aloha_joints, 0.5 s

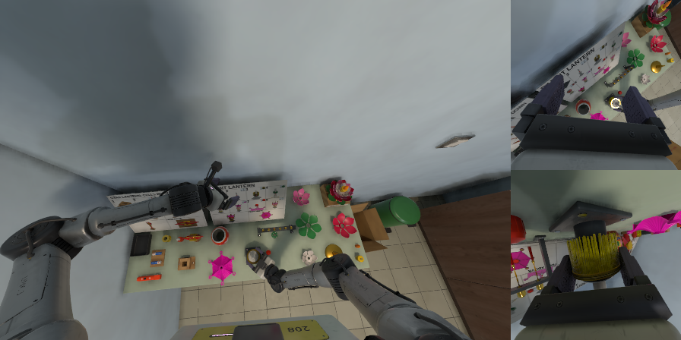R joints 14 11 -117 54 -82 -48 -45, 164 7 64, 57 66 -50, -75 66 0, 68. L joints 49 48 -79 130 39 -60 -141, 402 95 468, 36 -47 -81, -71 -69 9, 94. Torso joints 732. Base. Camera 219 -4 1058, 40 -2 -91, -6 -100 0
[0.855, 0.832, -1.371, 2.267, 0.688, -1.050, -2.461, 1.00, 0.238, 0.190, -2.048, 0.937, -1.426, -0.838, -0.792, 0.72, 0.732, 0.000, 0.000, 0.000]

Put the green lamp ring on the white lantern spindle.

[0.855, 0.832, -1.371, 2.268, 0.689, -1.050, -2.461, 1.00, 0.238, 0.196, -2.048, 0.945, -1.425, -0.841, -0.799, 0.87, 0.732, 0.000, 0.000, 0.000]
